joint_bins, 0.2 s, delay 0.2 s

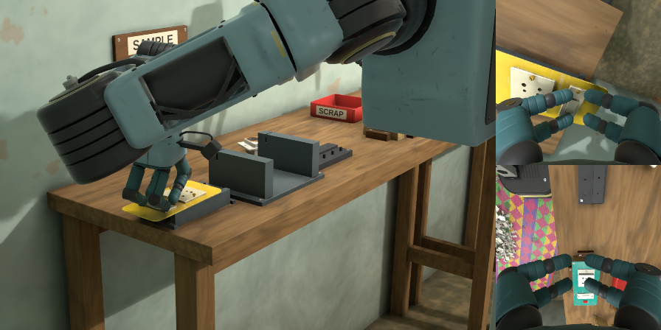R joints 104 91 -104 108 -90 89 -163, 394 -432 144, 0 0 -100, 100 0 0, 14, tips 19 -15 109, 19 15 109, -19 15 109, -19 -15 110. L joints 55 42 -72 111 -122 91 174, 441 155 26, 11 -1 -99, -35 94 -4, 12, tips 19 14 109, 19 -14 109, -19 -14 109, -19 14 109. Torso joints 673. Base. Camera -313 898 434, 59 -75 -31, -79 -62 0

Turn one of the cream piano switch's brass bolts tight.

128 128 128 128 128 128 128 31 128 128 128 128 128 128 128 128 128 128 128 128 128 127 128 127 128 128 128 4 128 126 128 128 130 128 128 130 128 128 126 128 128 128 128 128
